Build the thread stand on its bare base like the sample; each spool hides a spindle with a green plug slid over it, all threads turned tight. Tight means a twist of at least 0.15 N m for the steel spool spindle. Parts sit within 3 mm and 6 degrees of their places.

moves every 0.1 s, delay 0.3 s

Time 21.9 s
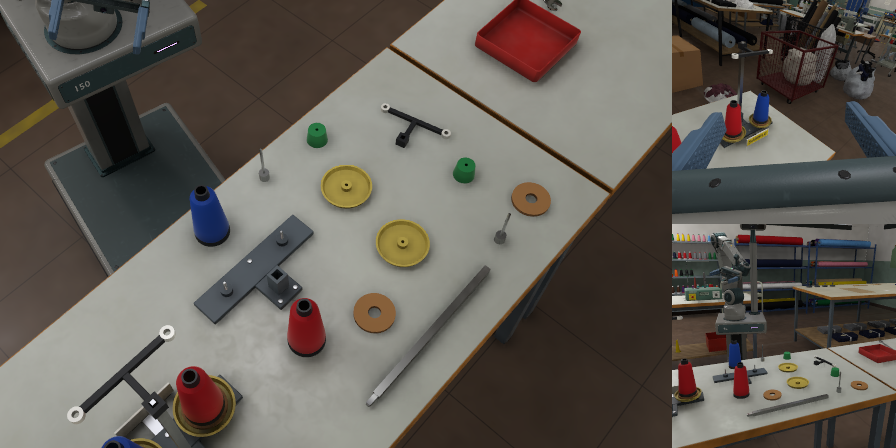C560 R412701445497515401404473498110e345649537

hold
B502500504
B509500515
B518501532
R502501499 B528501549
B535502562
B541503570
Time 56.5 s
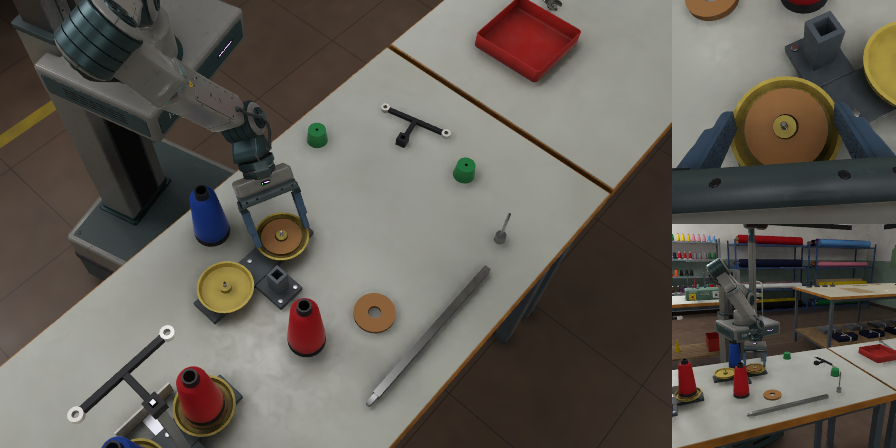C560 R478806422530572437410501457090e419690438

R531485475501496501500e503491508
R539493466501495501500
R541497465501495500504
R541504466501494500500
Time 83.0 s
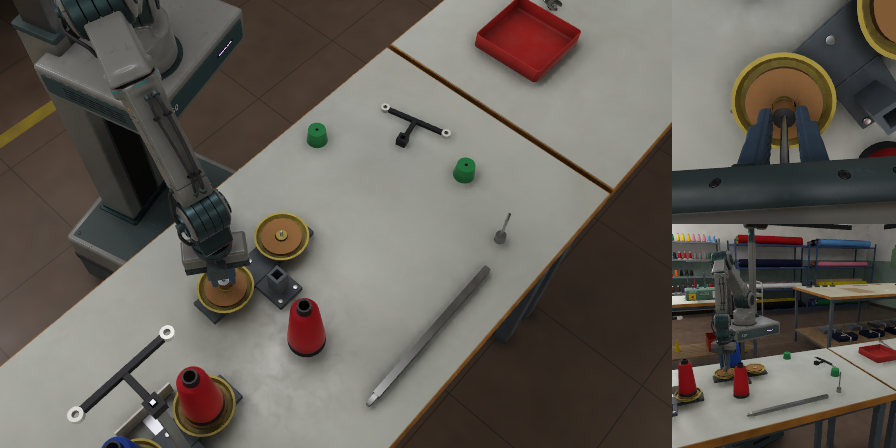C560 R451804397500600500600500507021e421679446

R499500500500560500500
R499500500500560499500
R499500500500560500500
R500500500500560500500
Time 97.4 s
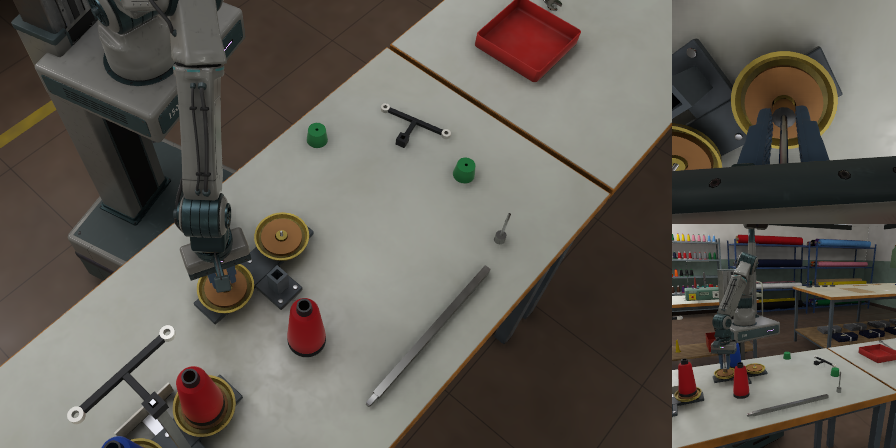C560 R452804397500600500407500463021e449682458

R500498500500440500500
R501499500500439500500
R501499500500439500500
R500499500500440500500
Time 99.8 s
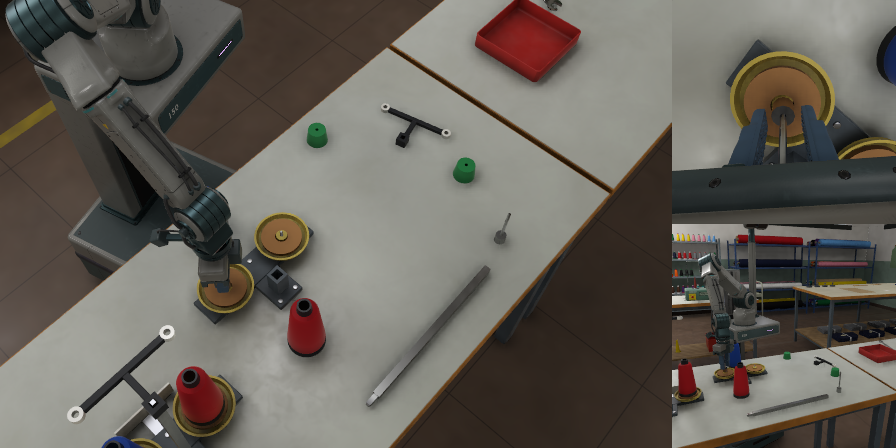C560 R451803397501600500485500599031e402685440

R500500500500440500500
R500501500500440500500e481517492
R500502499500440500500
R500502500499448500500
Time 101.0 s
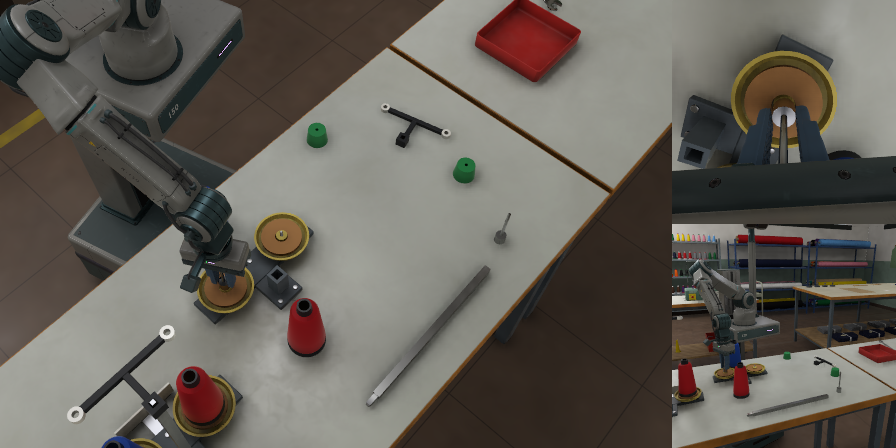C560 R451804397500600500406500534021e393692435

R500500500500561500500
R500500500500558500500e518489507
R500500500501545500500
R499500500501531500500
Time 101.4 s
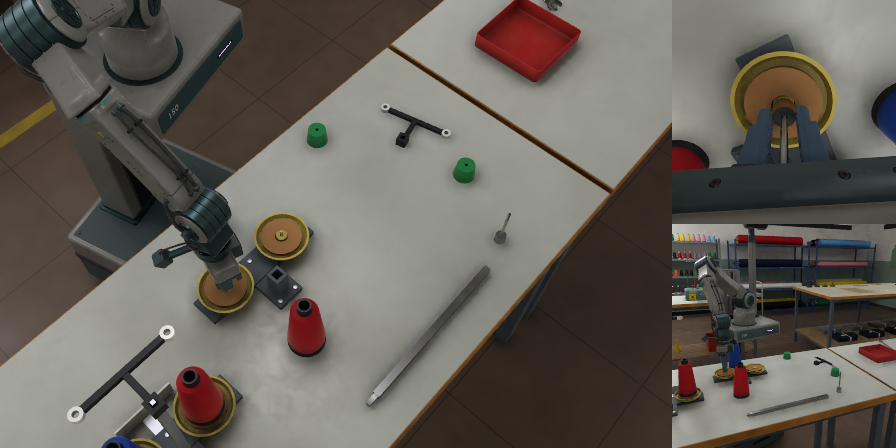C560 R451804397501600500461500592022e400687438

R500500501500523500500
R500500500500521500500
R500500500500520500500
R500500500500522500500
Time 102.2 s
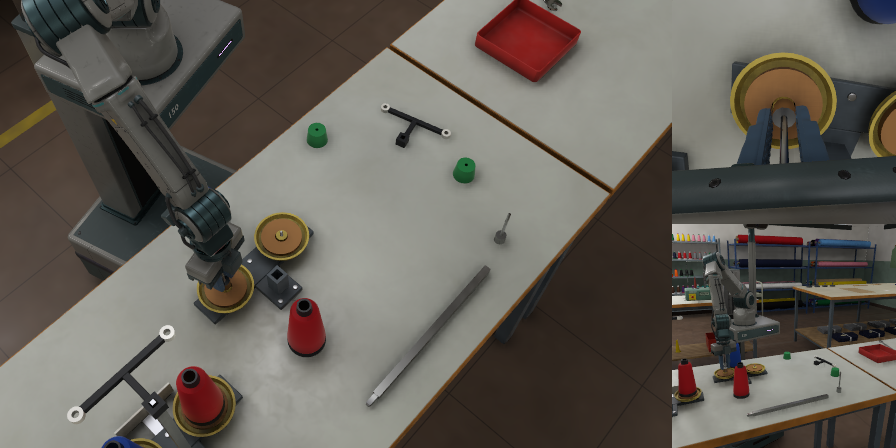C560 R451804397501600499551500586021e410682442

R500500500501561500500
R500500500501561500500
R499500500500561500500
R499500500500560500500
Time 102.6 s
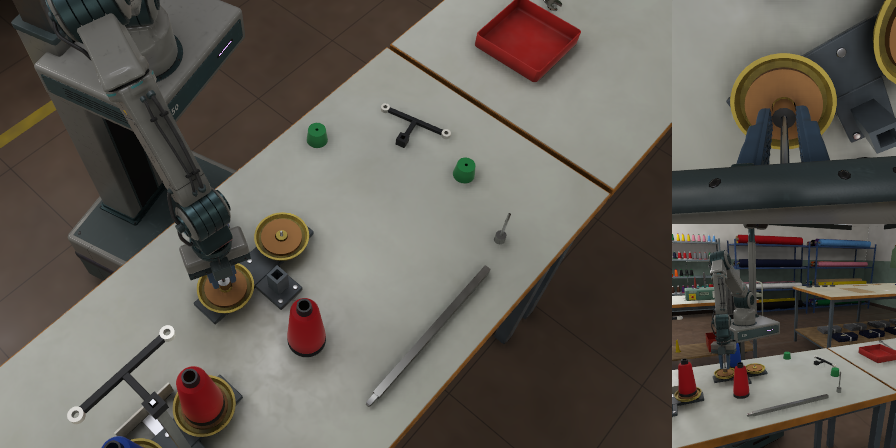C560 R451804397501600499592499538022e418679445

R499500500500561500500e520499508
R500500500500561500500
R499500500500561500500
R500500501500560499500
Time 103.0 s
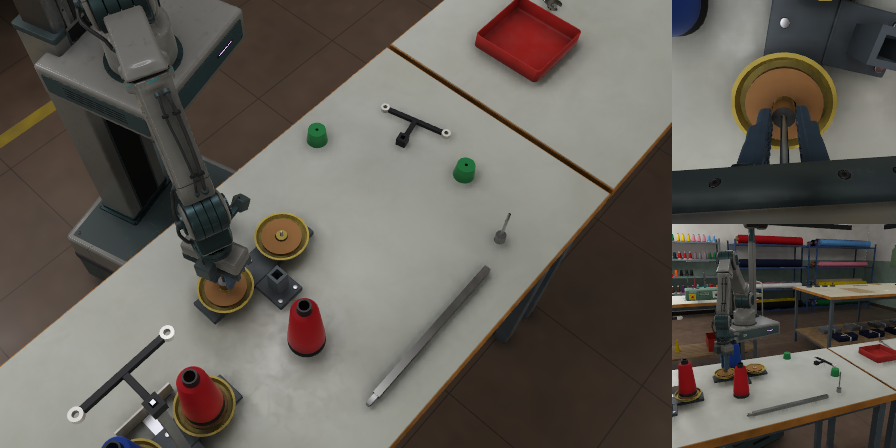C560 R451804397500600499590499457021e427678449

R500500501500560499500
R500500500501558500500
R500500500501545500500
R500500500500531500500e508502504
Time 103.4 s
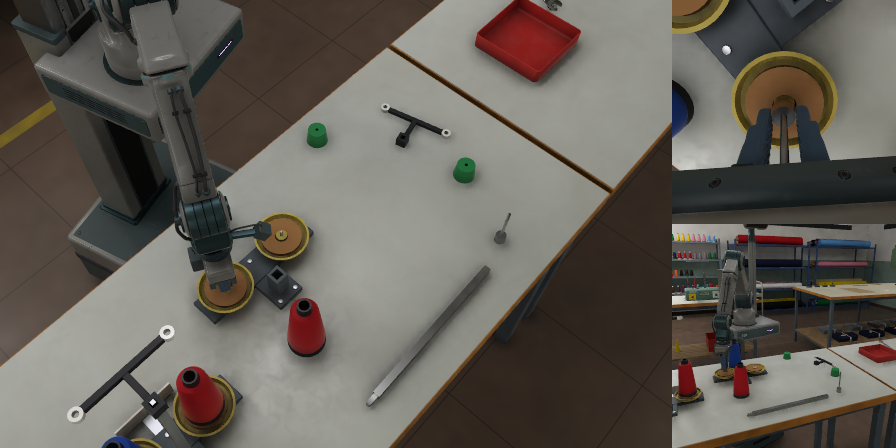C560 R451804397500600499528499404021e435678452

R499500500499522500500
R500500500500520500500
R500500500500520500500
R500500500500497500500
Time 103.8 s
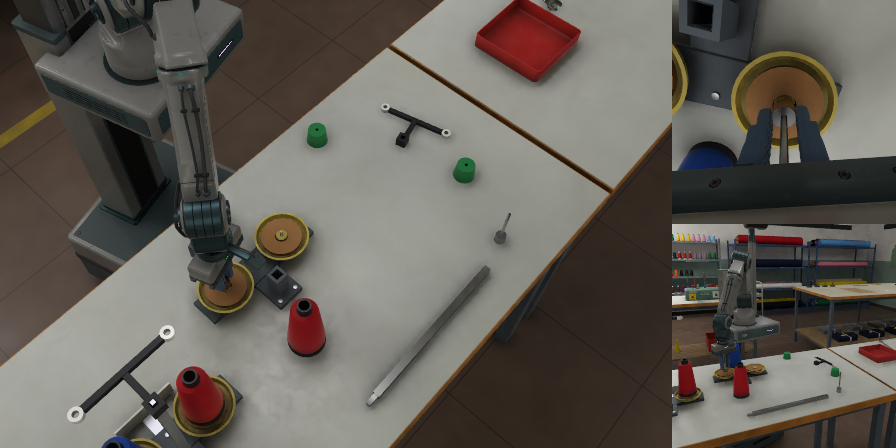C560 R451804397500600500456500410021e442679455

hold
hold
hold
hold
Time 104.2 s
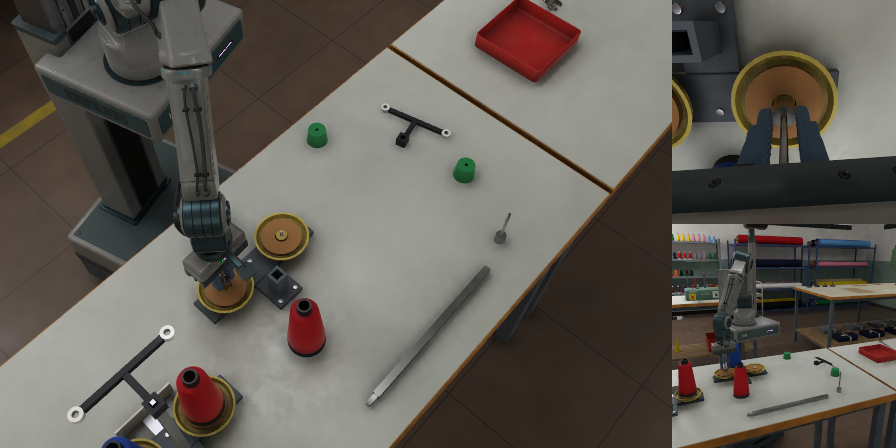C560 R451804397500600500437500422021e443680456

R500500500500508500500
R500500500500517500500
R500500500500522500500
R500500500500523500500
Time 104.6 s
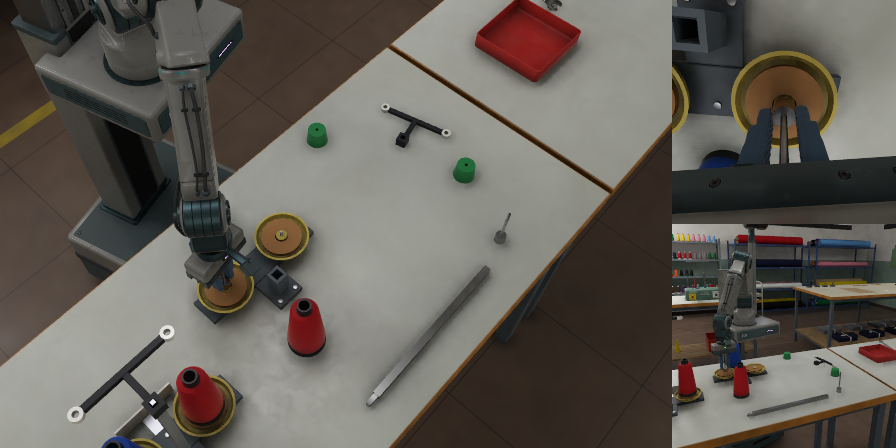C560 R451804397500600500446500416021e443680455

R500500500500523500500
R500500500500523500500
R500500500500523500500
R499500500500523500500
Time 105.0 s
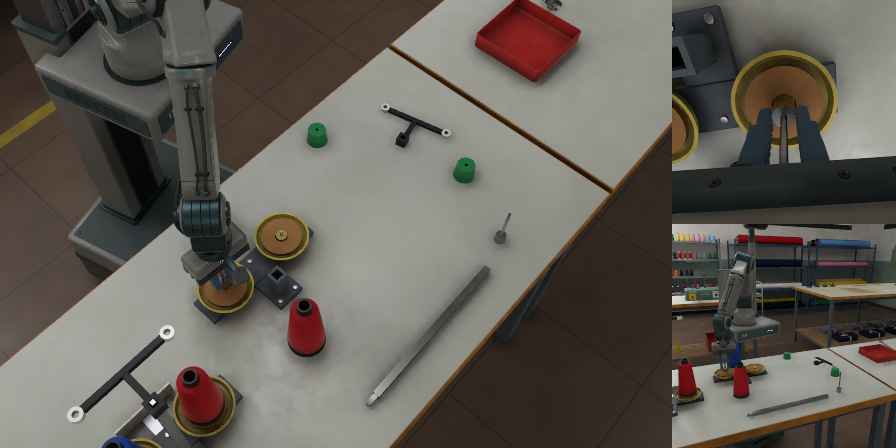C560 R451804397500600500424500435021e445680456

R499500500500523500500
R499500500500522500500e513505506
R500500500500514500500
hold
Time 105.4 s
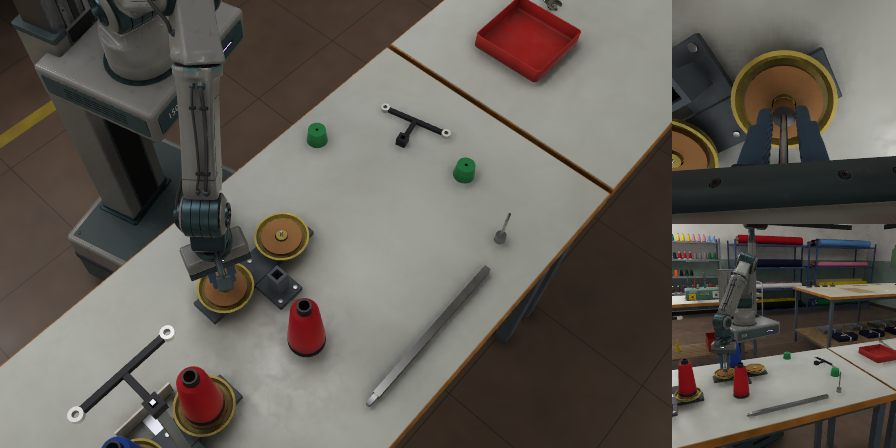C560 R451804397500600500408500462021e449681458

R499500499500501501500
hold
hold
R499500500499500500500
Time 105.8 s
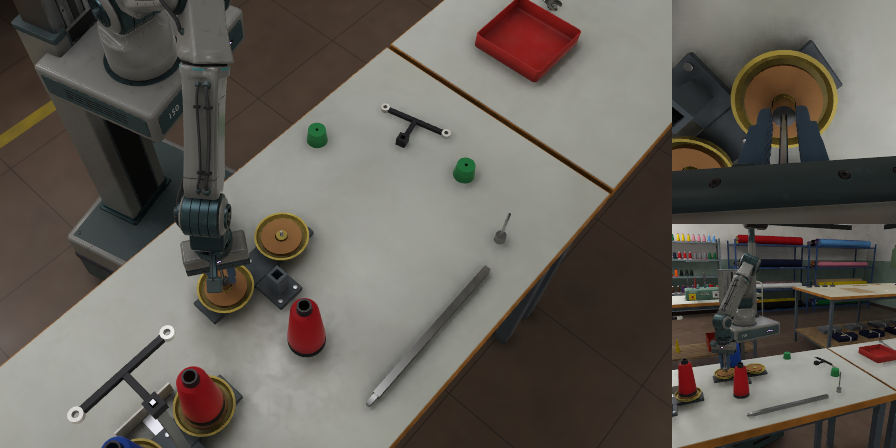C560 R451804397500600500403500478021e452683459

hold
hold
hold
R499500500500507500500e508504503
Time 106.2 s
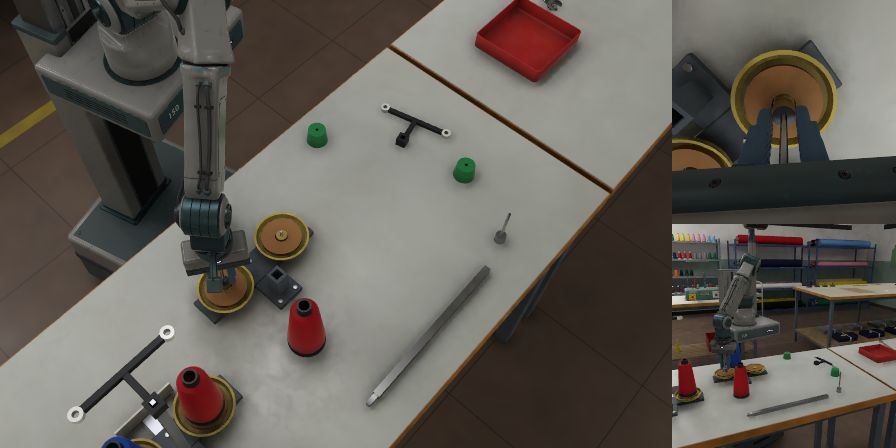C560 R451804397500600500402500478021e452683460

R499500500500514500500e515508505
R499500499500519500500e519510507
R499500499500518501500e518510507
R499500499500512501500
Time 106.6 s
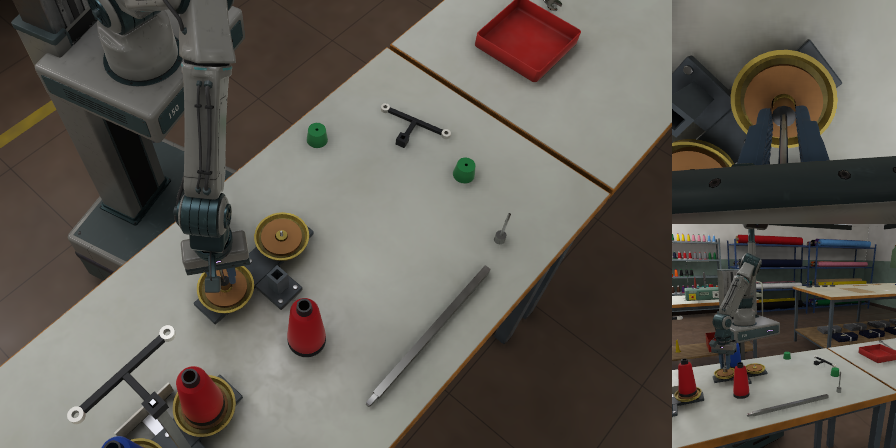C560 R451804397501600500401501484021e453683460

hold
hold
R499500500500501500518
hold
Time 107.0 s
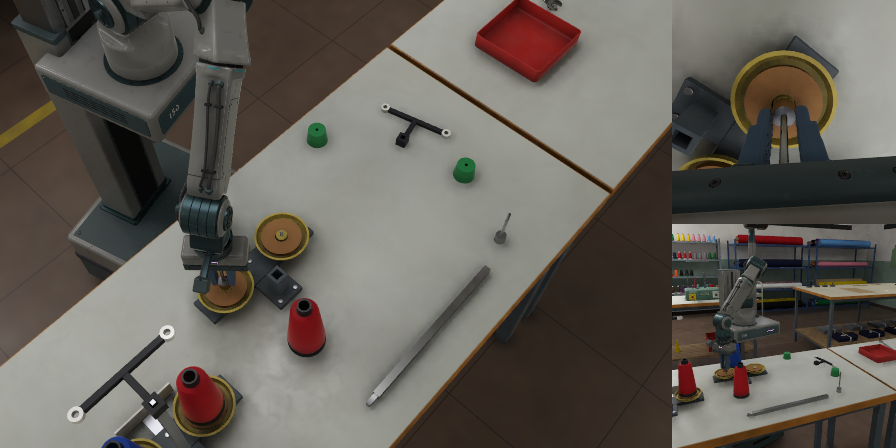C560 R452804397500600500400500503021e459686463

hold
hold
R500500501
R500496506e506499508
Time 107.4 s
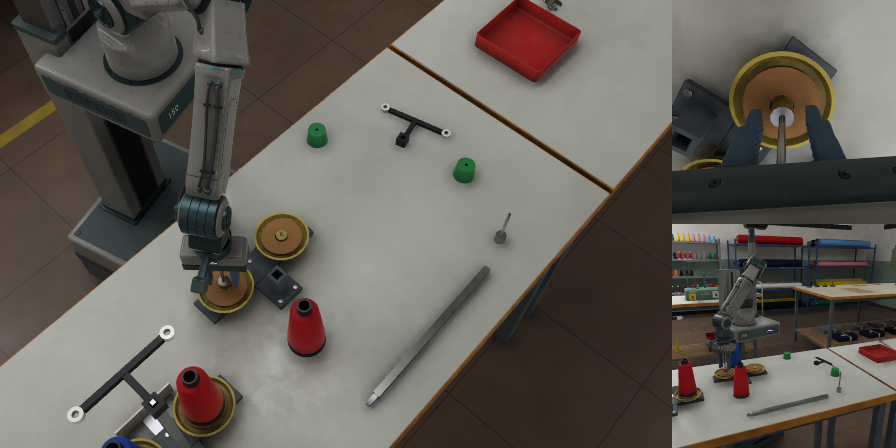C560 R451804397500600500400500504039e459686462

R501490513500498500500e510495516
R506483522499491500500e506484525
R512479528498481500500
R518485526497468499500
R524493520496457499500
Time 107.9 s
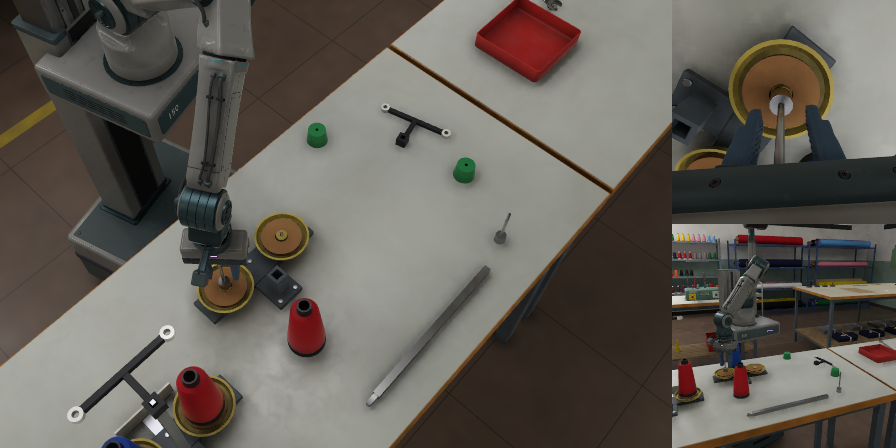C560 R452801400500600500400500502039e461686465

R528499515496452498500
R529500514496451498500
R528500514496450497500
R529500514497450496500
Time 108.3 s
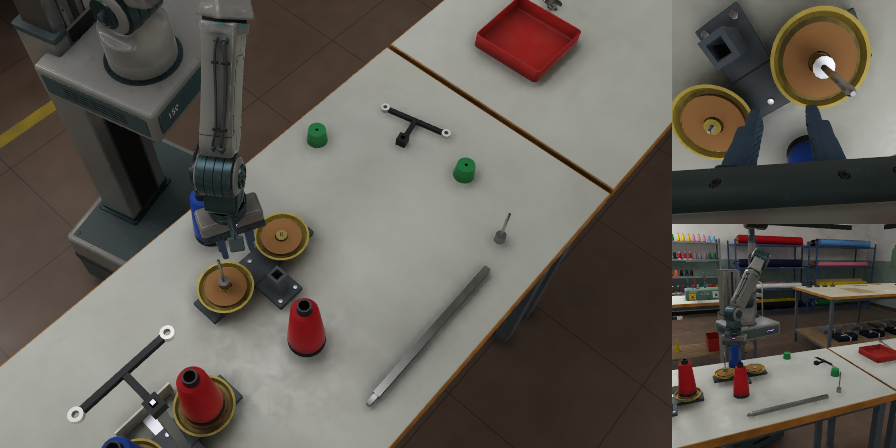C560 R460796410502600495410500456039e459676475

R529499515498451495500
R529499516499451495500
R528499517500450495500
R528500517501450495500
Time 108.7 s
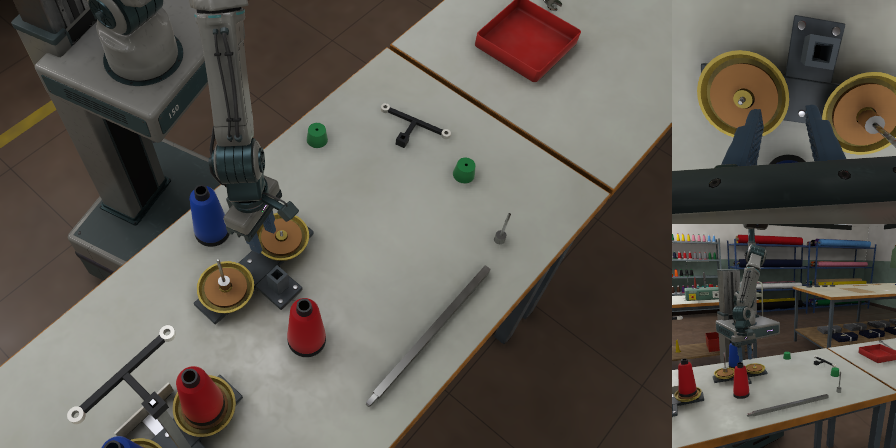C560 R471797416511599495459500409039e453672475

R528500516502451494500
R527501516502451495500
R527501515503451496500
R527501514504450496500
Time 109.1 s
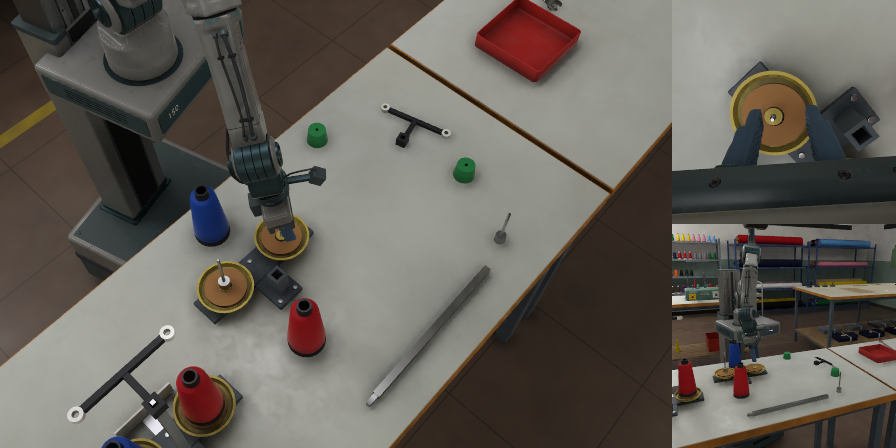C560 R483796422518598505527500404039e448671471

R526501513505450497500
R525501512505451497500
R525501512505451498500
R525502510505451499500
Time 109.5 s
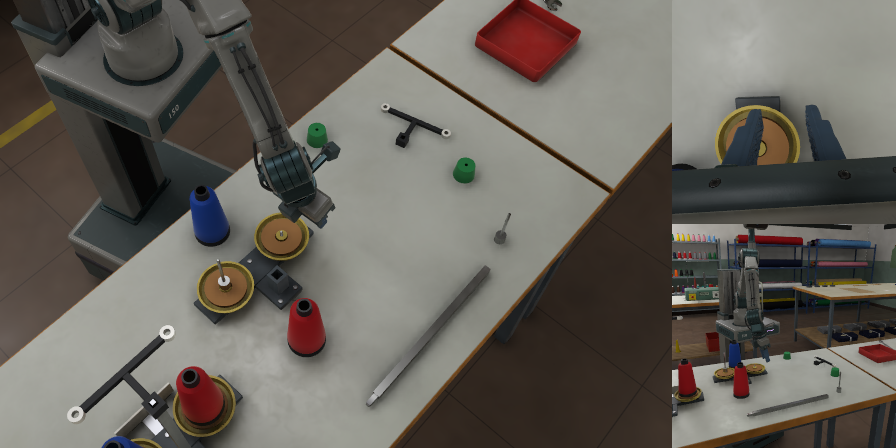C560 R494797428514597522582501443039e448675465

R525502508505451501500
R524502506505451502503e524532494
R524502506505451502500
R524502504505451502500
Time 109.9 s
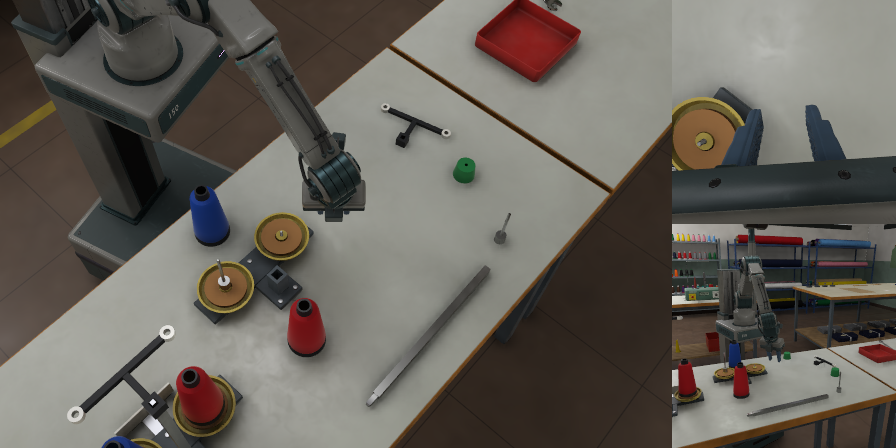C560 R502797432499595532600501500039e455684460

R525502503504451503500
R525503501503451504500
R525503499502451505500
R526503498501450505500
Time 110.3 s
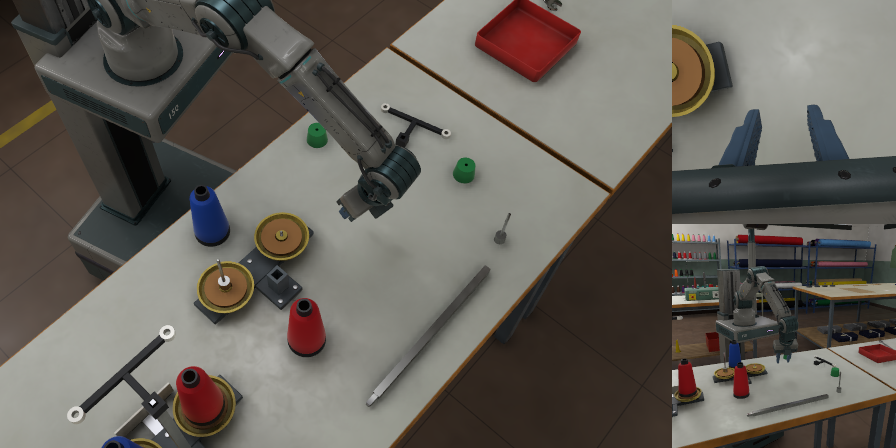C560 R513798434472592528571500570042e465698459

R528503498500450505500
R529503497499450505500
R530503496498451505500
R531503495498451505500
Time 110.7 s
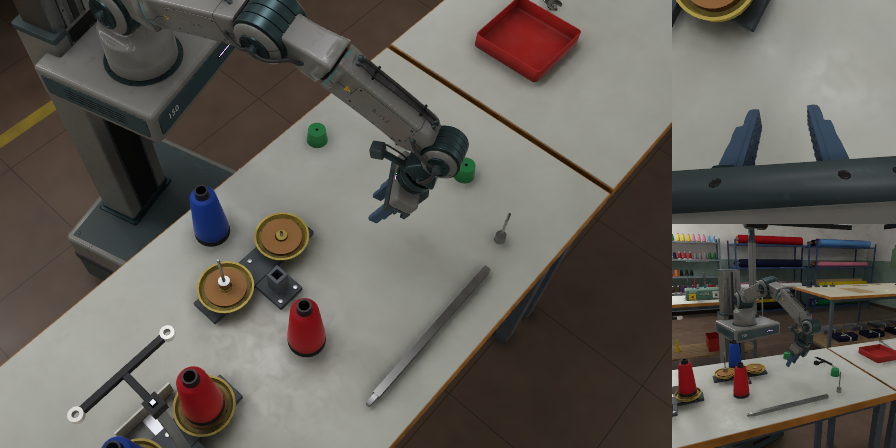C560 R524799434454589504510501599042e477710465

R532503495497450504500
R533503495496450503500
R535502496496450503500
R536503496495451502500
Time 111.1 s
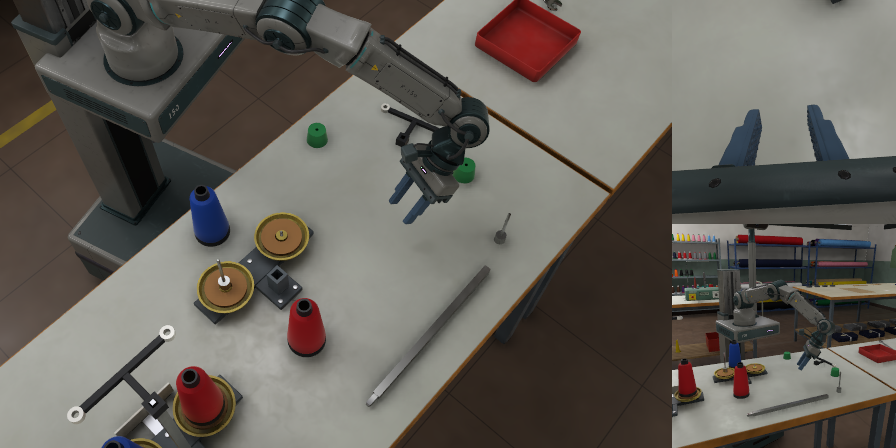C560 R536800432456585470445500583042e485716475

R537503496495451501500e495481505
R537503498495450500500e493481500
R537503498495450499500
R537504500495450498500
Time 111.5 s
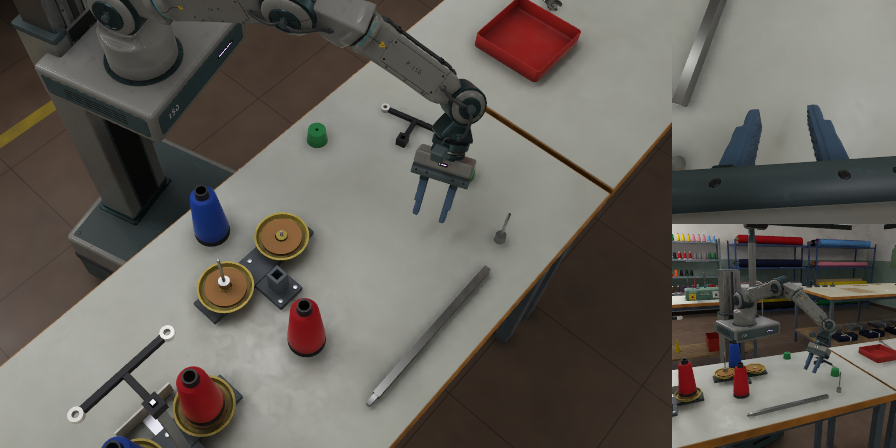C560 R550801430484581443404501529042e486711482

R537503501496452497500
R535503502497454497500
R530503501497460497500
R523502502498467497500
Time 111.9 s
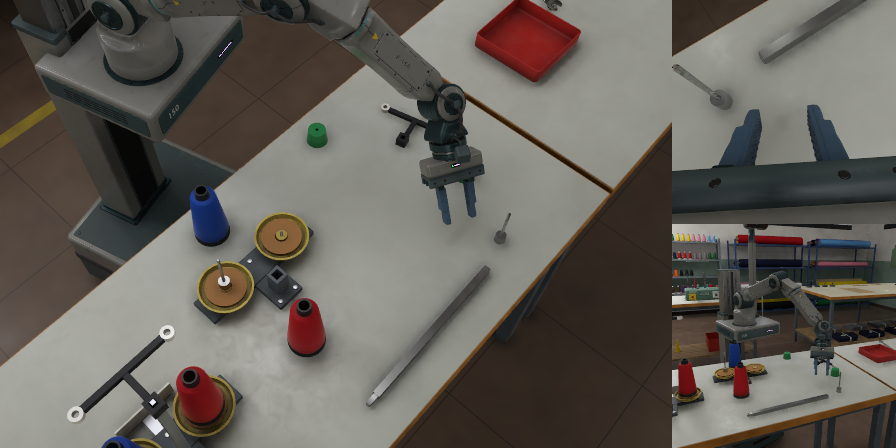C560 R566803430526576441408500461042e484704481

R515502501499477498500
R509500500500486498500
R505500500500493499500
hold
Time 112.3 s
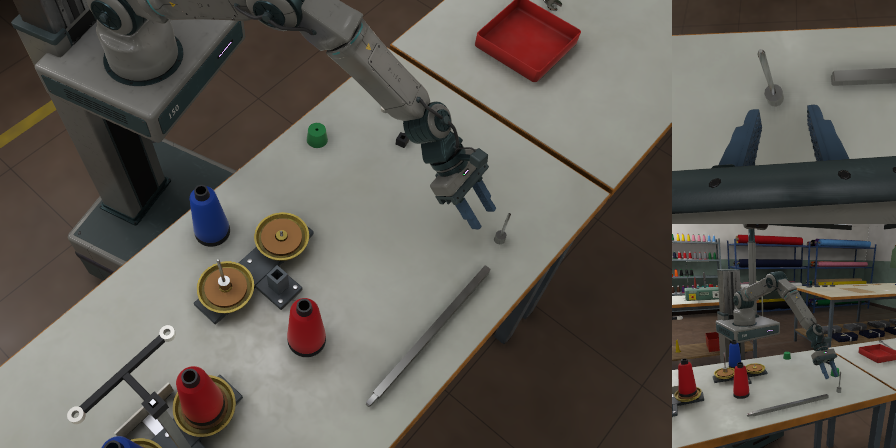C560 R577804431555573459440500420042e482704477

hold
hold
hold
R502503498
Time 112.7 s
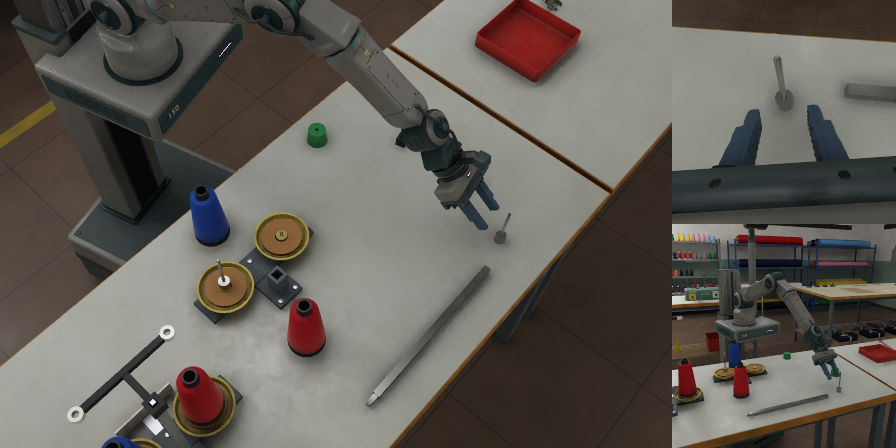C560 R579804431559572464448500415042e481705476

R506507496
R511514493
R516518490500500499500
R518520489
R516518490
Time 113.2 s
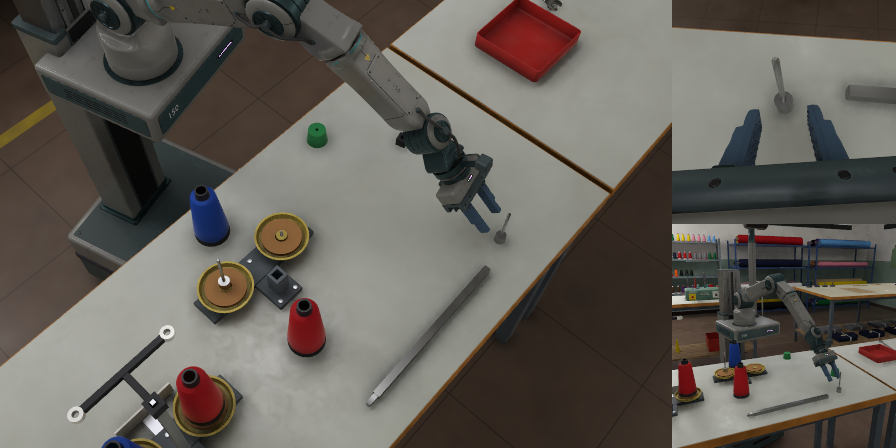C560 R580805430559572464448500415042e482707475

R511512492
R507507495
R504503498
hold
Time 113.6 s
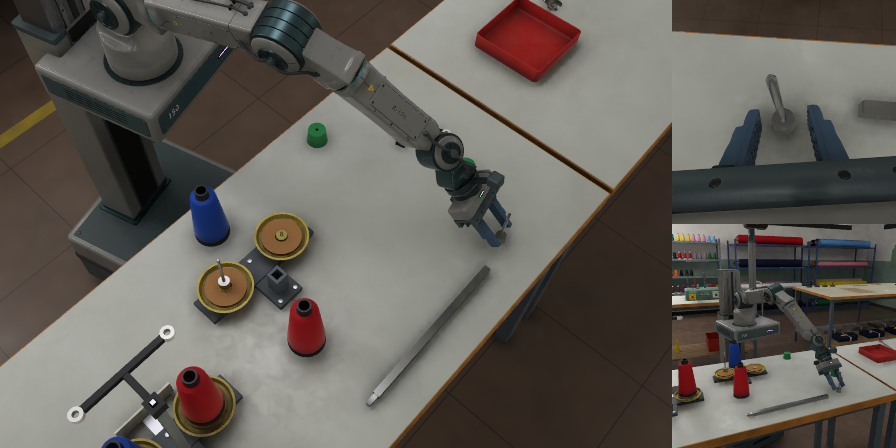C560 R586813426559572464448501415042e483720469

hold
hold
R500499500500500500460
R500500500500500500460
R500500500500500500463
